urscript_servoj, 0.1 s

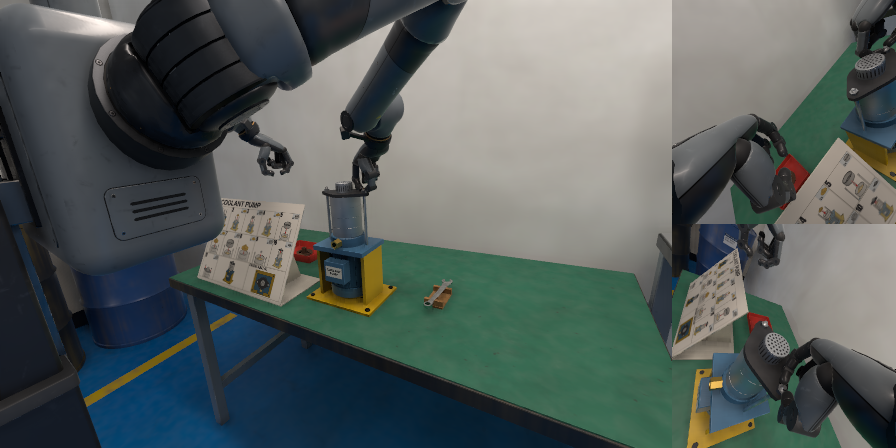R joints 109 62 -112 113 93 -26 21, 583 -47 308, 0 -1 -100, 62 79 -1, 0, tips 13 34 107, 25 56 109, 6 45 64, -14 42 57. L joints 27 77 -20 127 64 -70 37, 551 254 351, 1 0 -100, -97 26 -1, 6, tips 18 -31 108, 25 -62 109, 6 -43 74, -13 -40 67. Torso joints 680. Base. Camera -94 -499 456, 74 61 -27, 62 -78 -8
servoj([1.8998, 1.0755, -1.9556, 1.9681, 1.6280, -0.4567, 0.3605]) # right
rq_move(255) # right
set_thumb([0.013, 0.034, 0.107]) # right
set_index([0.025, 0.056, 0.109]) # right
set_middle([0.006, 0.045, 0.064]) # right
set_ring([-0.014, 0.042, 0.057]) # right
servoj([0.4756, 1.3500, -0.3512, 2.2244, 1.1201, -1.2271, 0.6413]) # left
rq_move(240) # left
set_thumb([0.018, -0.031, 0.108]) # left
set_index([0.025, -0.062, 0.109]) # left
set_middle([0.006, -0.043, 0.074]) # left
set_ring([-0.013, -0.040, 0.067]) # left
set_torso([0.680])
set_base([0.000, 0.000, 0.0000])

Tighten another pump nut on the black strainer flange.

servoj([1.9271, 1.0741, -2.0244, 2.0182, 1.3316, -0.4653, 0.7846]) # right
set_thumb([0.020, 0.052, 0.098]) # right
set_index([0.024, 0.040, 0.099]) # right
set_ring([-0.013, 0.042, 0.057]) # right
servoj([0.4788, 1.3481, -0.3535, 2.2221, 1.1199, -1.2283, 0.6406]) # left
set_thumb([0.018, -0.030, 0.108]) # left
set_base([0.000, 0.000, 0.0001])
